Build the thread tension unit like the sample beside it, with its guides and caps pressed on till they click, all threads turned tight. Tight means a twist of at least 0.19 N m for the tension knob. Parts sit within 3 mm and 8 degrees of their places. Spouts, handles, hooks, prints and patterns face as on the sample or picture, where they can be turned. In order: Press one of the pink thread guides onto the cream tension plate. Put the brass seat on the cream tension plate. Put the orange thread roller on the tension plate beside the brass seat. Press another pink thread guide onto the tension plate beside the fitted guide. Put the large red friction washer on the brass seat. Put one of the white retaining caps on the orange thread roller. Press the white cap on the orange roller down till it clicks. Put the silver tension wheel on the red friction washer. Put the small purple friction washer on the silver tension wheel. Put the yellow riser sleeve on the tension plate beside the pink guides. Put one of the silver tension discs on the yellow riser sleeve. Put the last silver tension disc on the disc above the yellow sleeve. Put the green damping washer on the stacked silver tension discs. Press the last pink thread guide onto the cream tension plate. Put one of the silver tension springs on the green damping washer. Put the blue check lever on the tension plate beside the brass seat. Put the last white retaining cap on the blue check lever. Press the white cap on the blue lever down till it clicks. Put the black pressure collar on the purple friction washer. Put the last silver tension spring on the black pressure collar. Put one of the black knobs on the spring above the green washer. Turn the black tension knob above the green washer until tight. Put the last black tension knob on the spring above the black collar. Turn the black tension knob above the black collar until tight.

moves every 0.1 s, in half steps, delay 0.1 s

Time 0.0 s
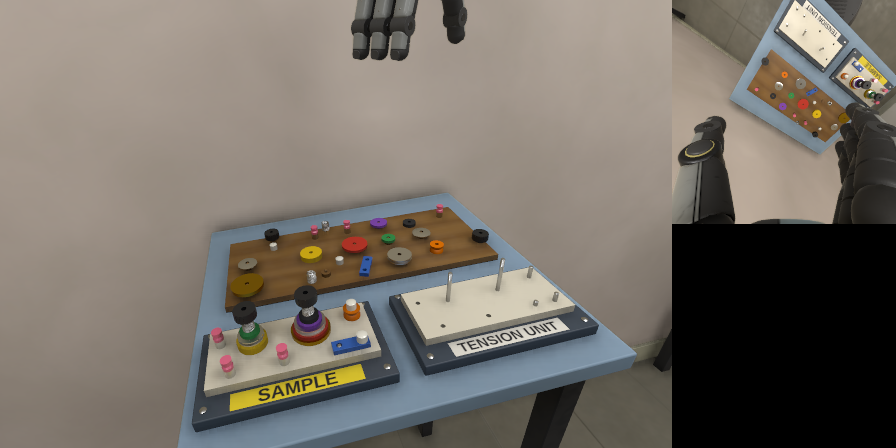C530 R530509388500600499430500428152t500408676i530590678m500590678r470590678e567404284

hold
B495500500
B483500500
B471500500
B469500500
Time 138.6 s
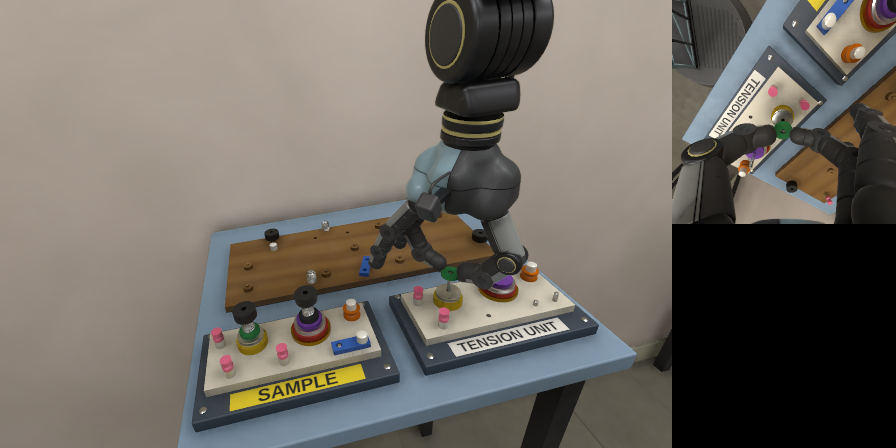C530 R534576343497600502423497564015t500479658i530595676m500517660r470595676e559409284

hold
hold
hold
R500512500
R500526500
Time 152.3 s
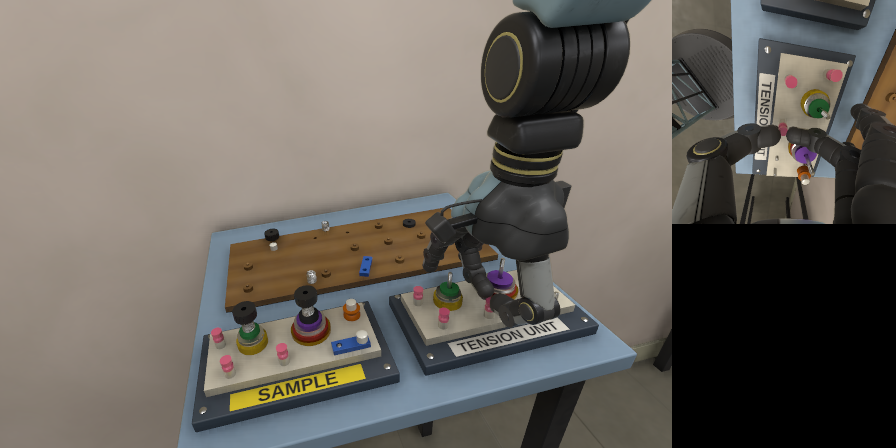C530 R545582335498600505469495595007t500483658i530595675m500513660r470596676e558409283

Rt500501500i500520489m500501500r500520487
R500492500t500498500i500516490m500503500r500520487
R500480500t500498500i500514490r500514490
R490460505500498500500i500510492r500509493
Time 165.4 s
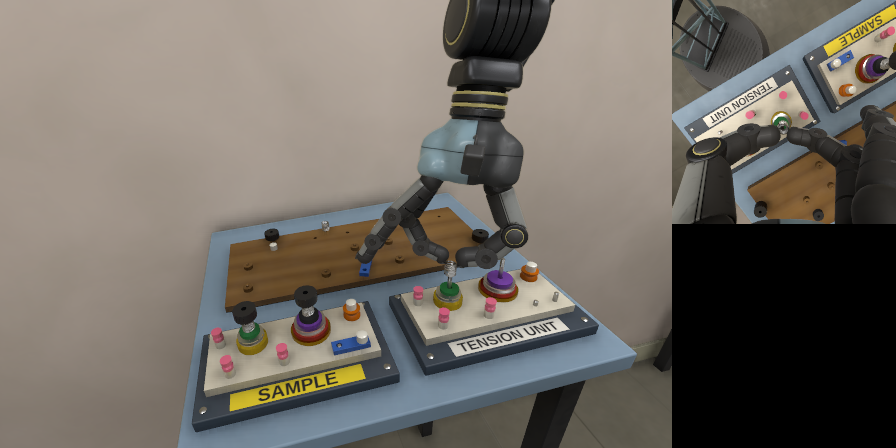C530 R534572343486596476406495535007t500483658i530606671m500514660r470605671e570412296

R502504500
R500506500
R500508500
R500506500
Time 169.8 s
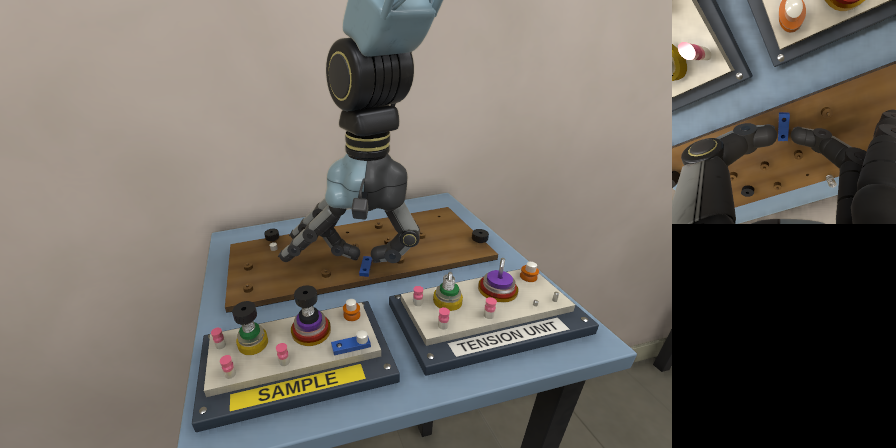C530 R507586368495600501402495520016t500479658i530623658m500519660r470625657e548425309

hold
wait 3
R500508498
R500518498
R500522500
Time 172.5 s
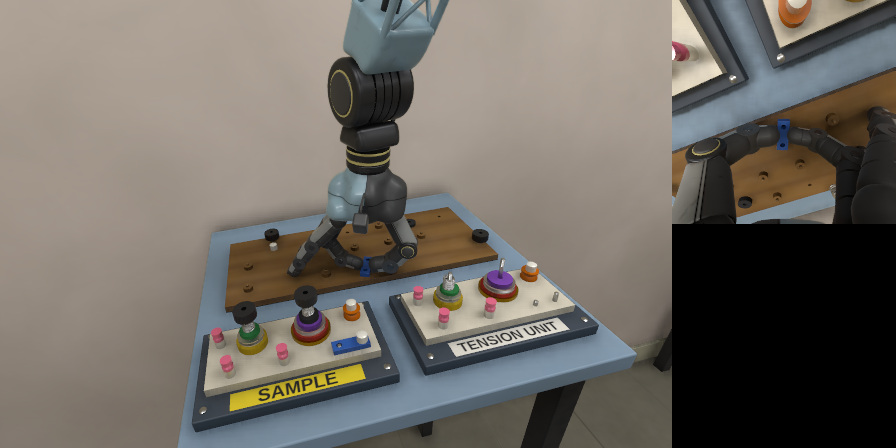C530 R507591368495600501402495520008t500483658i530611668m500514660r470611668e547427311

R500492500
R500488500
R506484497500504500500
R517478489500510500500
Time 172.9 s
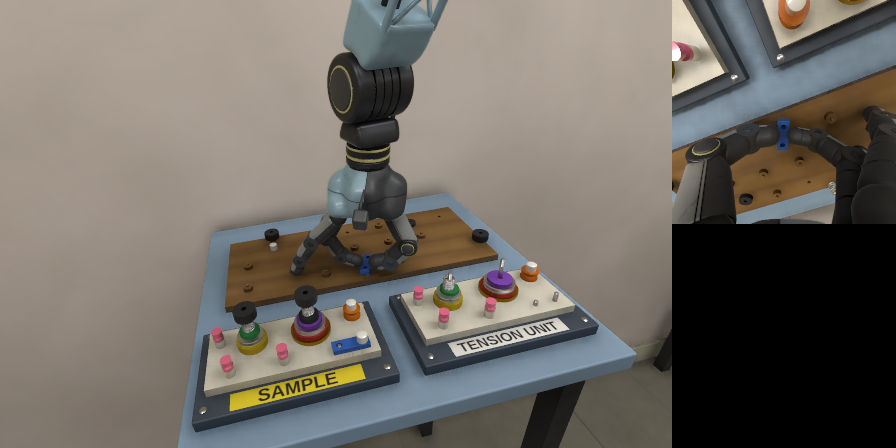C530 R507590368495600501402495520008t500483658i530608669m500514660r470610669e547426310

R540468477500522500500
R563462467500536500500
R582460459498544500500
R588460456498548500500
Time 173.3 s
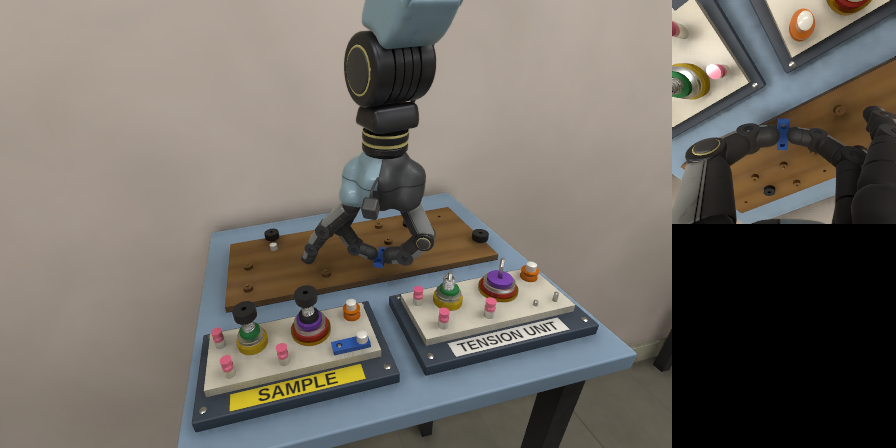C530 R515584364495600502406495535008t500483658i530608669m500514660r470610669e551420303

R590458454500550500500
R591458452500550498500
R591458450498550498500
R591460452498550500500
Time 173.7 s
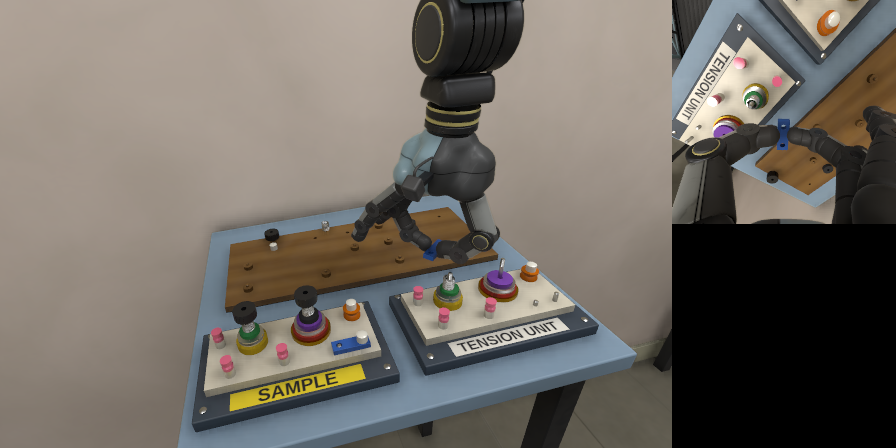C530 R533575355496600504424494565008t500483658i530608669m500514660r470610669e559411289

R593464452498550500500
R593472452498550498500
R584504457498548498500
R571538464498544498500
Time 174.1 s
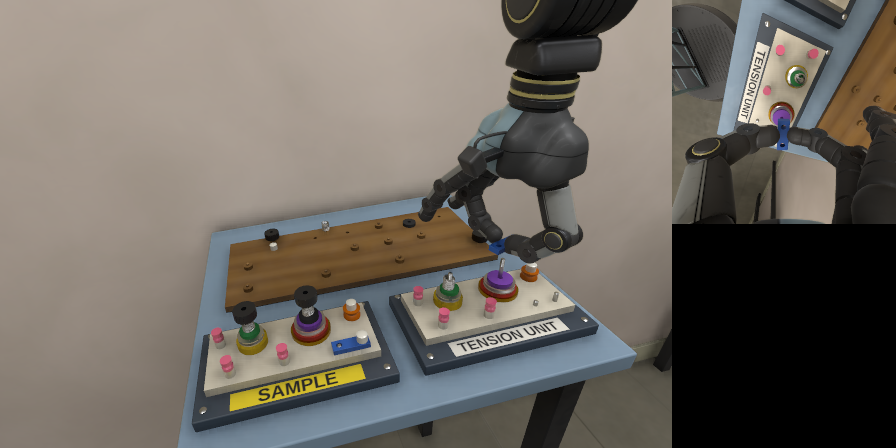C530 R552568345497600505453494588008t500483658i530608669m500514660r470610669e568404275

R546560480498534498500
R521562492500522498500
R504550496500510500500
R500532498
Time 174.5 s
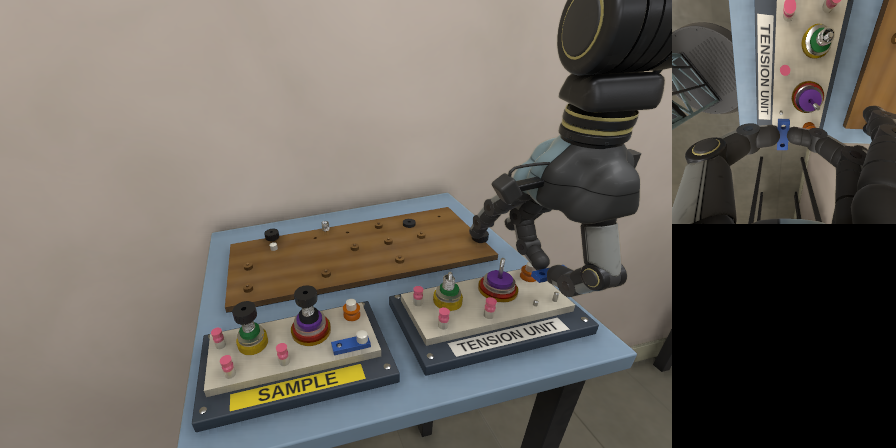C530 R563577340499600505477495597008t500483658i530608669m500514660r470610669e567406281

R502514500
R500504500
hold
hold
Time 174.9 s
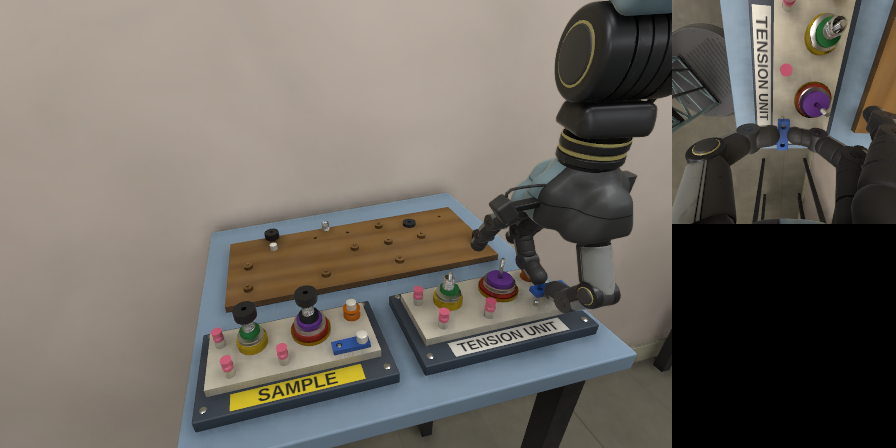C530 R563582339499600505478495597008t500483658i530608669m500514660r470610669e567408286

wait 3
R500502500
R500504498
R498506498
R498506500
R500506500
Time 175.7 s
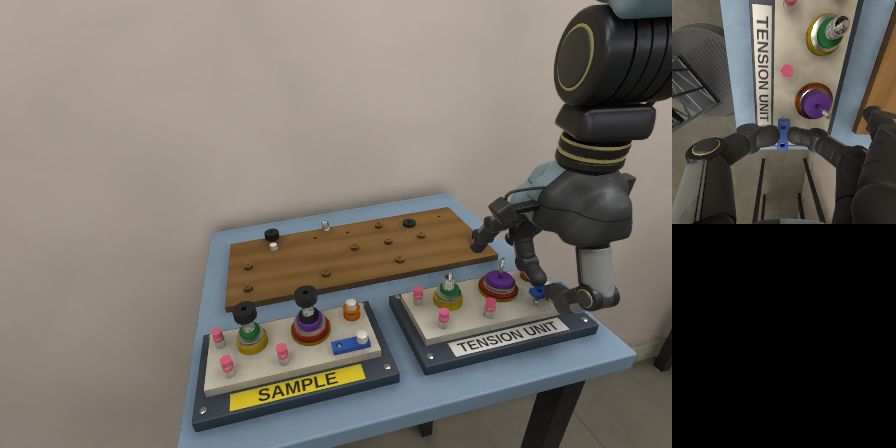C530 R563583339499600505478495597008t500483658i530608669m500514660r470610669e566409286

R502506500
R500506500
R500504500
R500504500
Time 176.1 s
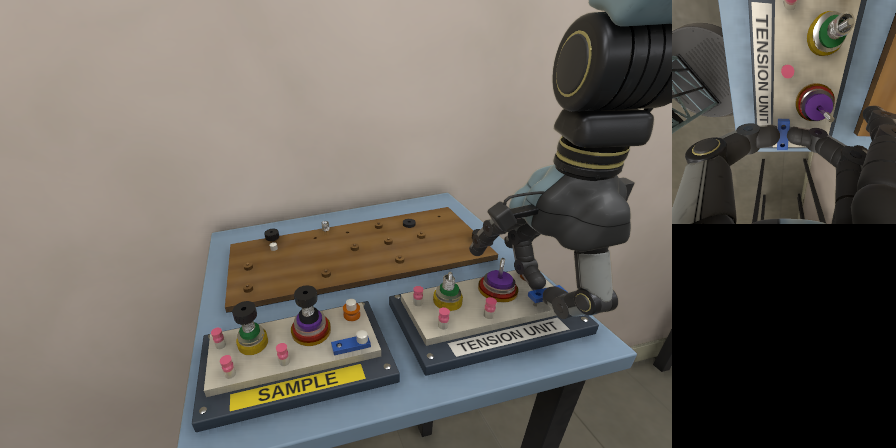C530 R563584339499600505478495597008t500483658i530608669m500514660r470610669e566409288

R500504500
R500506500
R500506500
R500506500
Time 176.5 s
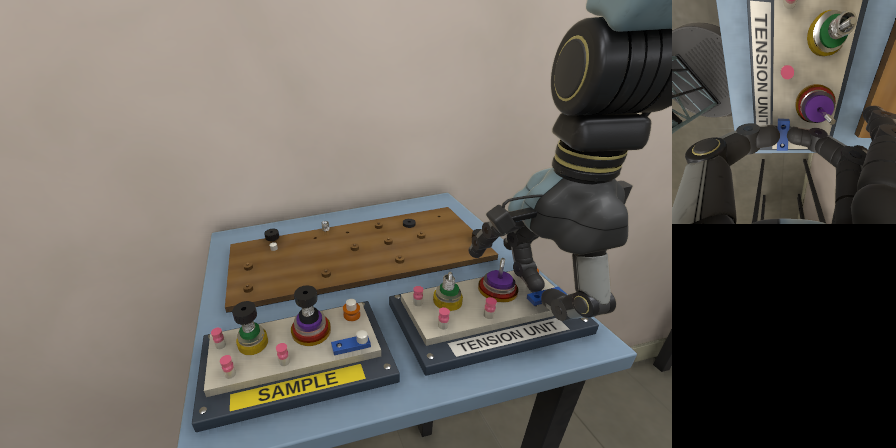C530 R563585339499600505478495597008t500483658i530608669m500514660r470610669e566410289

R500504500
R500504500
hold
hold
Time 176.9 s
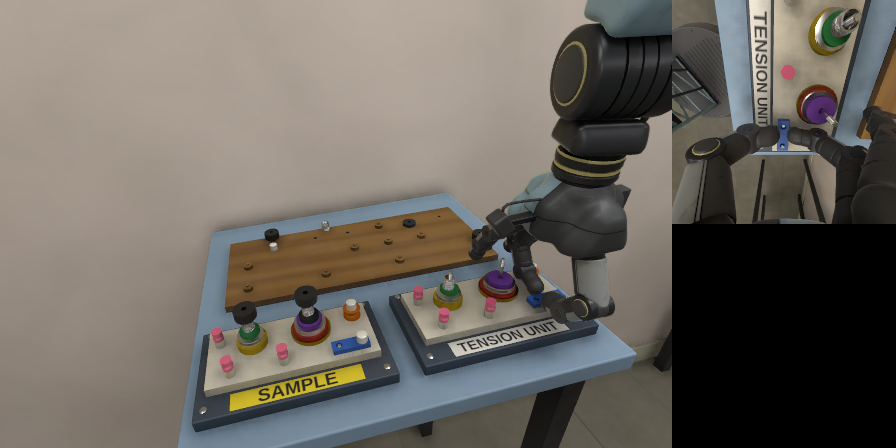C530 R563586339499600505478495597008t500483658i530608669m500514660r470610669e566410290

hold
R500502500
Rm500498500r500505497
R500504500t500501500m500499500r500502499
Rt500499500m500501500r500499500
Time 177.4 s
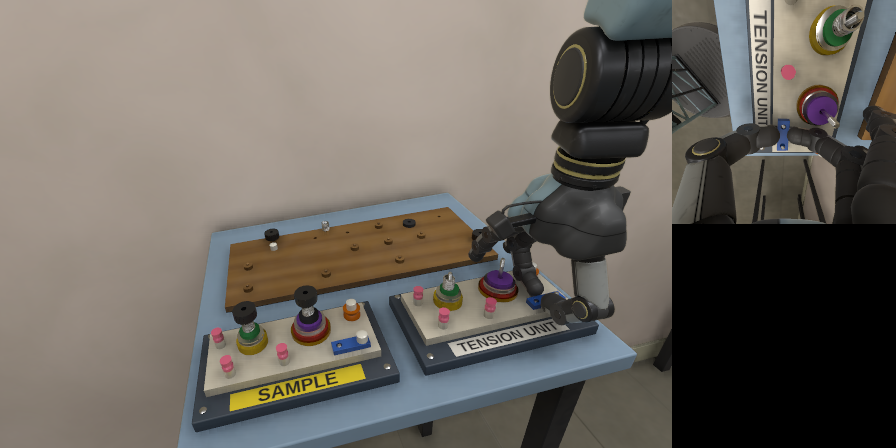C530 R563586339499600505478495597008t500483658i530608669m500514661r470612668e566410291

R500502500
Rt500498500m500502500r500498502
Rt500498500r500501500
Rt500498500m500502500
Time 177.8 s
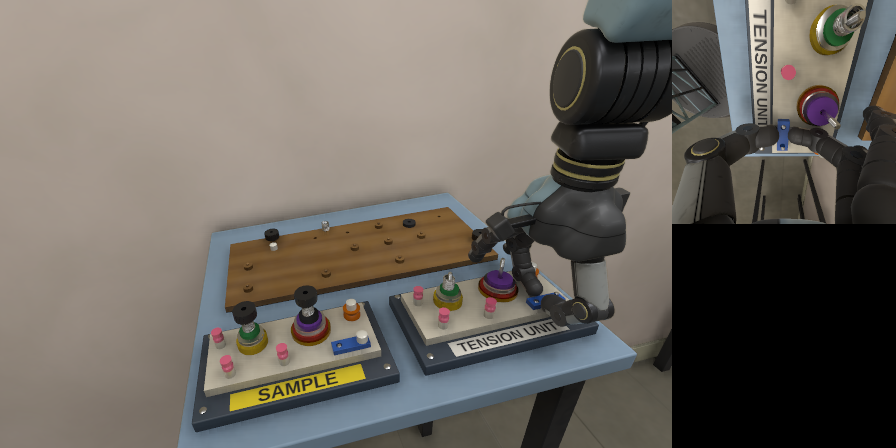C530 R563587339499600505478495597011t500481658i530608669m500515660r470610669e566411291

R500498500t500499500i500508495r500507495
R500486500i500512492m500502500r500510492
R500468500500498500500i500513491r500508494
R494442501500490500500r500505495
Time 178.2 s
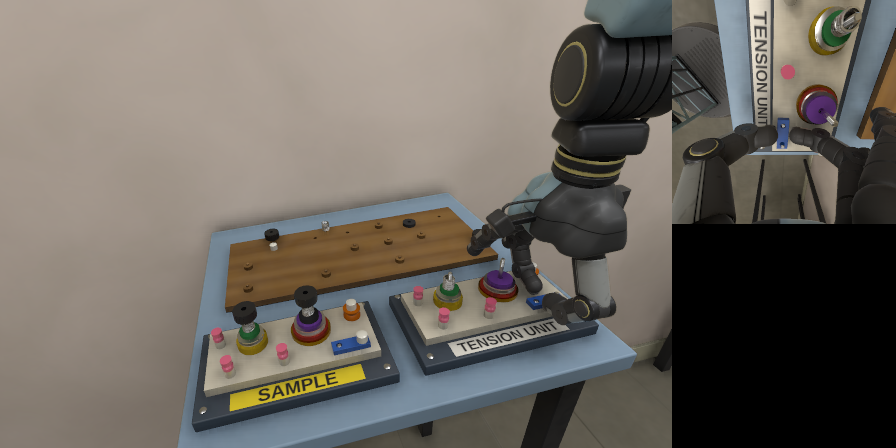C530 R563585339499600505478495597014t500480658i530616663m500517660r470616664e566410290

R485426507500482498500i500506496r500505496
R464426517500474498500r500506495
R443440529500466500500r500505496
R424470539498462500500i500501499
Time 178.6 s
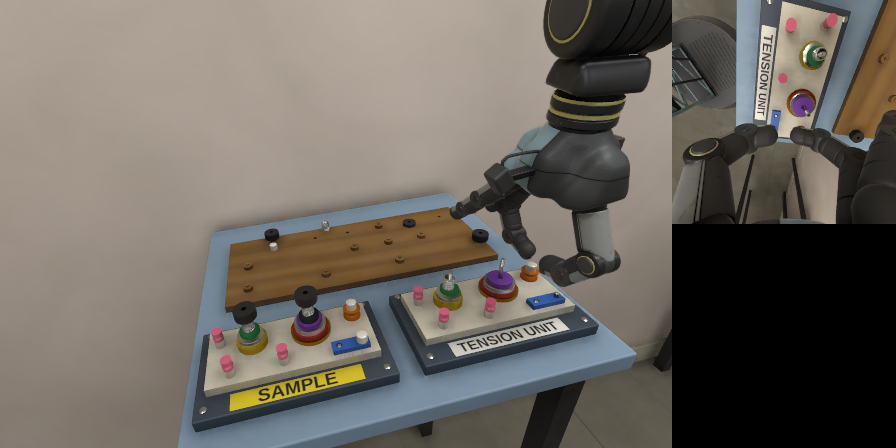C530 R558571342498600505463494593014t500480658i530623658m500518660r470623659e568405276

R416494545498462500500
R410510546500462500500
R412514544500462500500
R414516543500462500500
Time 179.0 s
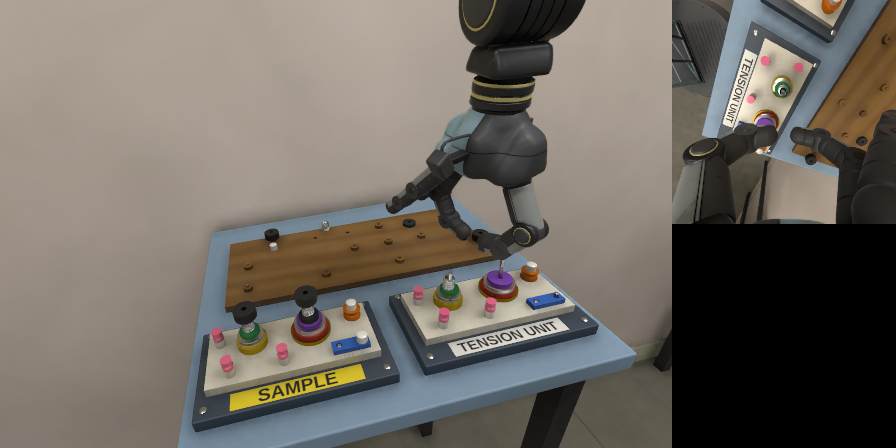C530 R540570351498600504439495579015t500480658i530623658m500518660r470624658e563407280

R414516545502462502500
R412516544502462502500
R414514545500464502500
R414516545500464502500
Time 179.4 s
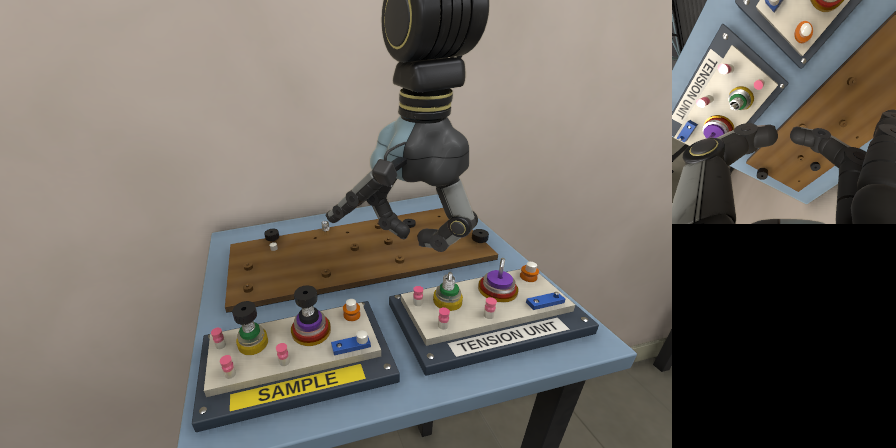C530 R522573360497600503420496560015t500480658i530623658m500518660r470624657e556412291

R414516545502462502500
R414516543502462502500
R412514544502462500500
R412516544500462500500e460540543
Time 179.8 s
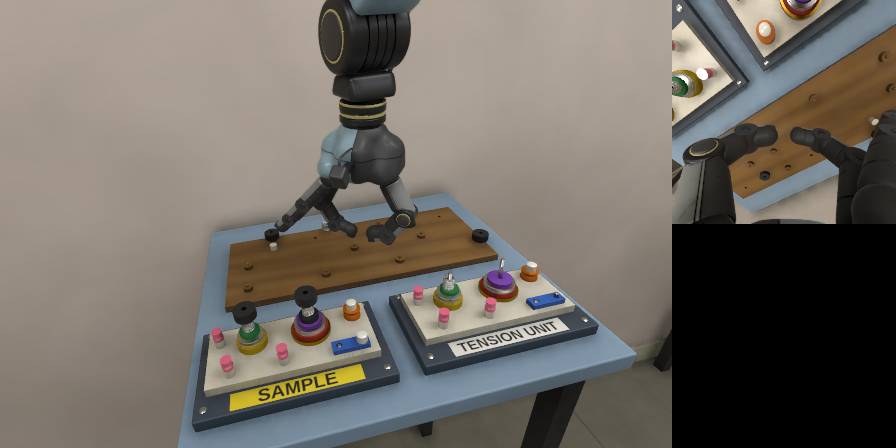C530 R504576369496600502407495536015t500480658i530623658m500518660r470624657e549419301

R414516545500462502500
R414516545502464502500
R416514545502464502500
R414514543502462502500
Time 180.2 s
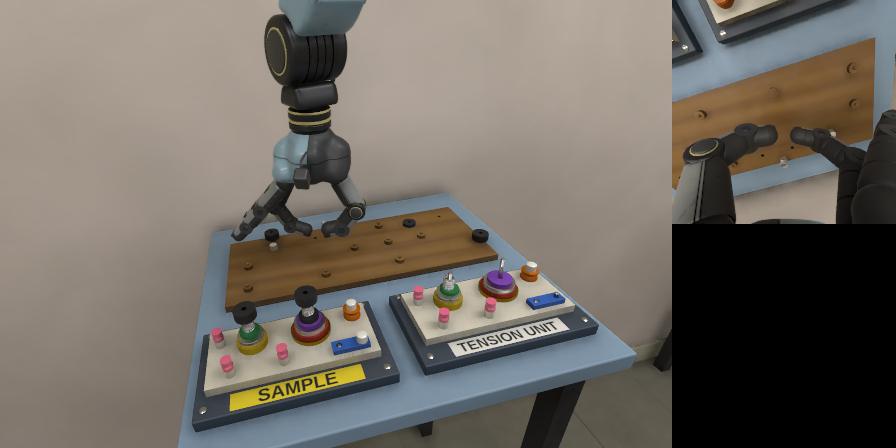C530 R486580378495600500401495509015t500480658i530623658m500518660r470624657e540429310

R418516543502464500500
R431518536502470500500
R441516529500476502500
R460514519500482502500
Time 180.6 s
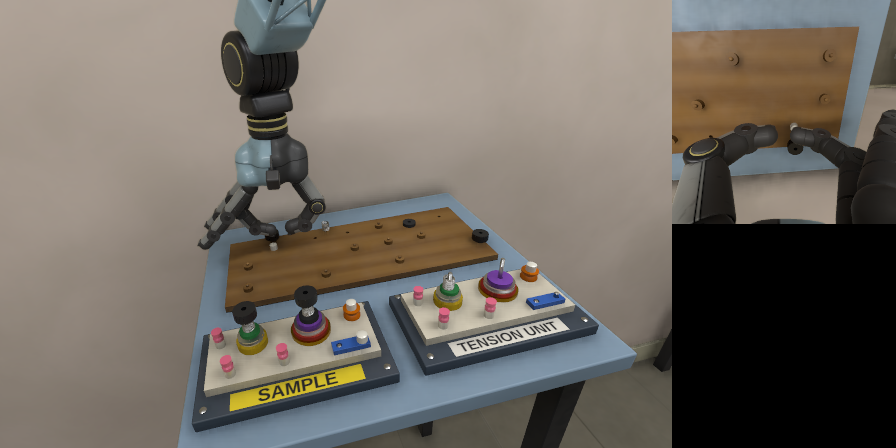C530 R470583386496600499401496485015t500480658i530623658m500518660r470624657e533439319

R479512512502490502500
R490508505
hold
R500500500500500500500
